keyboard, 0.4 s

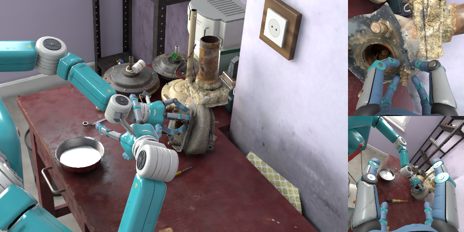R -65 850 1079, -32 29 90, 94 19 27, 126, tips 0 -73 123, 72 0 123, 0 72 123, -72 0 123. L 79 1087 1435, 92 30 25, 7 -76 65, 40, tips 0 26 123, 27 0 123, 0 -27 123, -27 0 123. Camera 1227, 3 60 80, 100 -5 0

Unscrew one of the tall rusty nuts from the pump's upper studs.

L> d1 f1 s2 i44 e15 j12
